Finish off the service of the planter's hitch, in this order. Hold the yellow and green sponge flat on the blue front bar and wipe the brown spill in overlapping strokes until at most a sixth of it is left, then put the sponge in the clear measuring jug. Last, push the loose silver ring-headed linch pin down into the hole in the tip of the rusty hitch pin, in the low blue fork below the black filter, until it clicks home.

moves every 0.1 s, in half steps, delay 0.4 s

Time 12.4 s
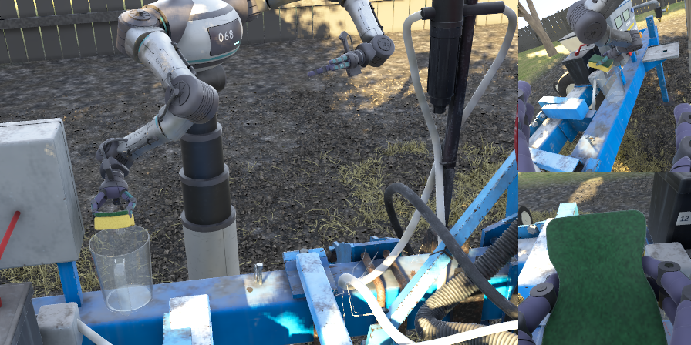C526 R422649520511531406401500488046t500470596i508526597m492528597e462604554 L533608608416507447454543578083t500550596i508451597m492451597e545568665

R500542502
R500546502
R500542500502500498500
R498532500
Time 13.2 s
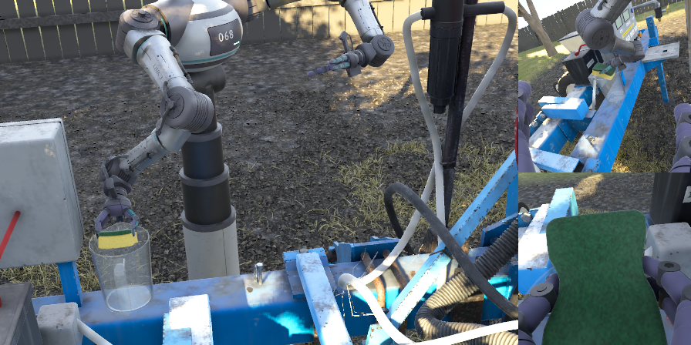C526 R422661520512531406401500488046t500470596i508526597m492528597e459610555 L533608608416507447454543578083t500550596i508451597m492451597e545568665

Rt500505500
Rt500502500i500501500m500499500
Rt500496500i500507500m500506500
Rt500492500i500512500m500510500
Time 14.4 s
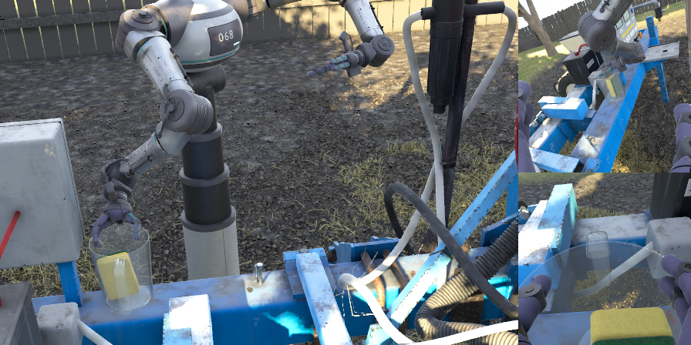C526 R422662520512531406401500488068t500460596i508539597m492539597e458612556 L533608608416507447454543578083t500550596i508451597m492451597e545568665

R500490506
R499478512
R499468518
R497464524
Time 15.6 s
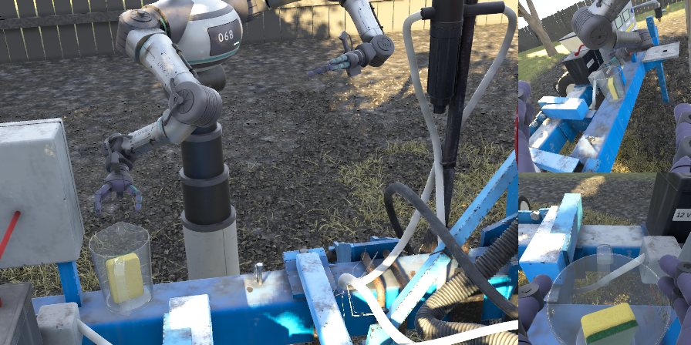C526 R424650530512530405403484482066t500461596i508538597m492538597e463608557 L533608608416507447454543578083t500550596i508451597m492451597e545568665

R567490517482472579500e535456526
R567492515482474579500e526448509
R569492516482474581500e520446503
R569494516482472581500e514450499
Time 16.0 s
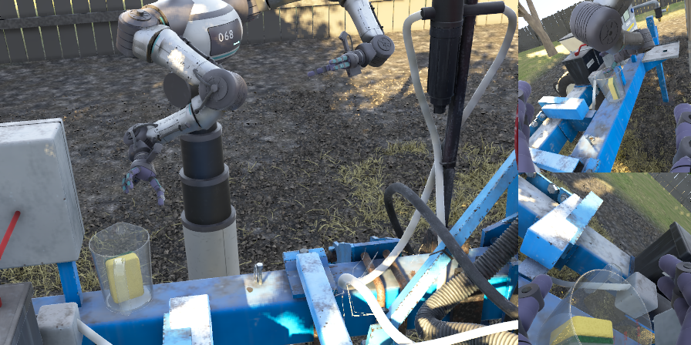C526 R438646534516528405434431469066t500461596i508538597m492538597e477606571 L533608608416507447454543578083t500550596i508451597m492451597e545568665

R569494514480474581500e508454496
R570496512478476579500e506460498
R570496512478476581500e504464498
R572496512478474581500e500466492
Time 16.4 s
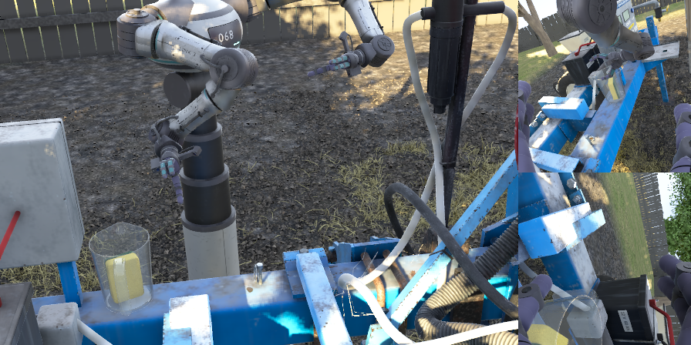C526 R453644538519525405490404473066t500461596i508538597m492538597e483595575 L533608608416507447454543578083t500550596i508451597m492451597e545568665

R572498510478476581500e498476494
R568498507476476581500e502478500
R562498505476478581500e502484502
R554498503474478581500e502492504
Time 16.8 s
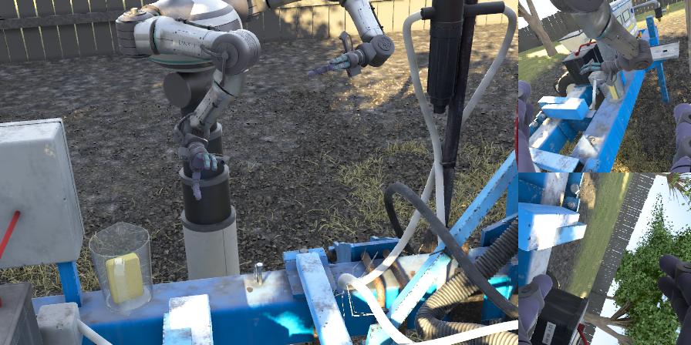C526 R468643540522522405549413491066t500461596i508538597m492538597e485586574 L533608608416507447454543578083t500550596i508451597m492451597e545568665

R542500502474478581500e500500502
R530500502476480575500e500498500
R516500501484488547500
hold
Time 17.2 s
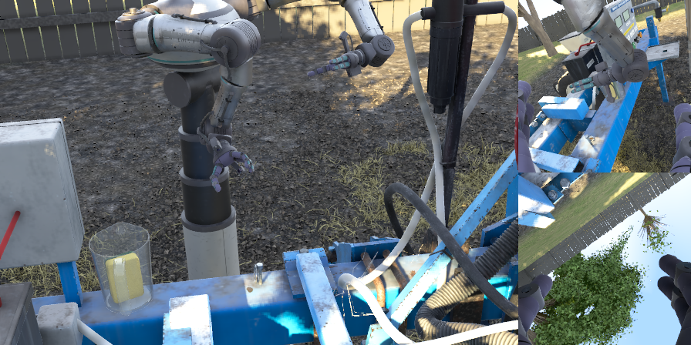C526 R482643542526519405588456515066t500461596i508538597m492538597e485582574 L533608608416507447454543578083t500550596i508451597m492451597e545568665

hold
hold
hold
hold
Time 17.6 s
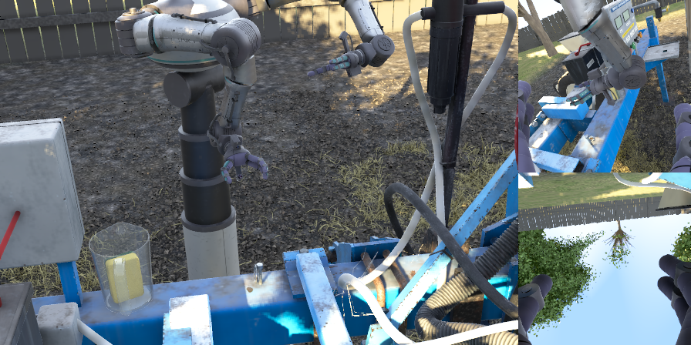C526 R488643542529517406596499529066t500461596i508538597m492538597e485581574 L533608608416507447454543578083t500550596i508451597m492451597e545568665

R500506500e498506494 L500504500e500506500
R500516500e498516494 L500516500e500516500
R500528498e500526498 L498528500e500528500
R500538500e500536500 L498538500e500538500
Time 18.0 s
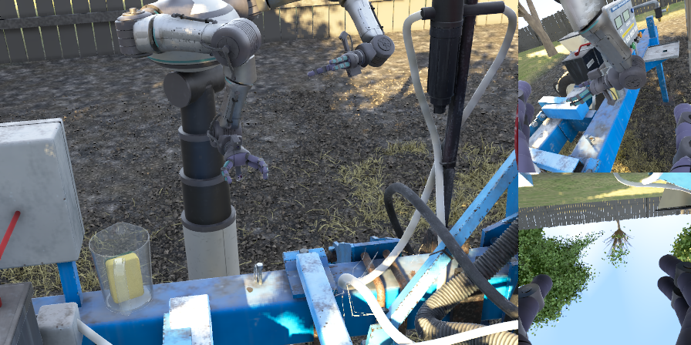C526 R488643542529517406596499529066t500461596i508538597m492538597e485581575 L533608608416507447454543578083t500550596i508451597m492451597e545568665

R498546500e500546500 L500546500e500546498
R498552500e500552500 L500552500e500550498
R500550500e500550500 L500550500e500550500
R500544500e500544500 L500544500e500546500
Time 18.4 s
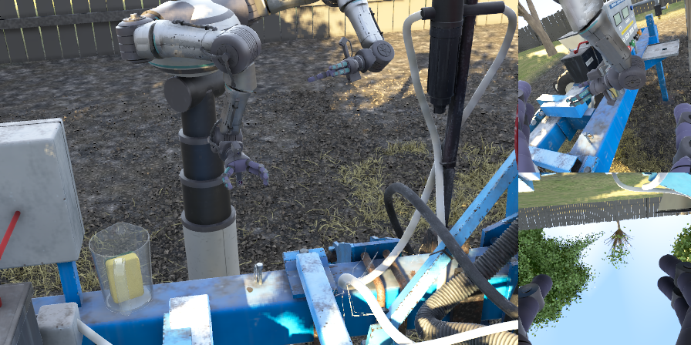C526 R488647542529517406596499529066t500461596i508538597m492538597e485585574 L532613608416507447454542578083t500550596i508451597m492451597e546571665

R500544500e500544500 L500544502e500544500
R500544500e500544500 L500544502e500544500
R500544502e500544500 L500544500e500544500
R498544502e500542500 L500542500e500544500
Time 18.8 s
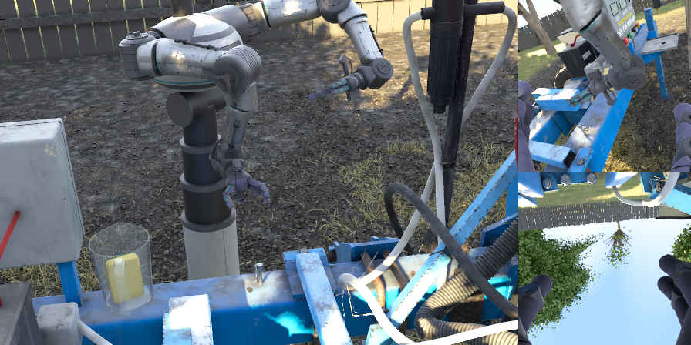C526 R488657542529517406596499529066t500461596i508538597m492538597e485596574 L533623608416507447454542578083t500550596i508451597m492451597e546582664

R498542500e500542500 L498542500e500544500
R500544500e500544500 L498544500e500544500
R500542500e500542500 L500542500e500544500
R500542500e500542500 L500542500e500544500
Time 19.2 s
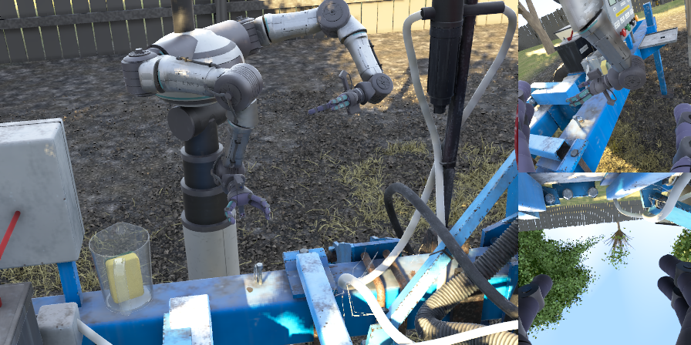C526 R488668542529517406596499529066t500461596i508538597m492538597e485605574 L533634608416507447454543578083t500550596i508451597m492451597e546591664

R500542500e500542500 L500542500e500544500
R500544500e500544500 L500544500e500544500
R500542500e500542500 L500542500e500542500
R498536500e500536500 L500534500e500538502
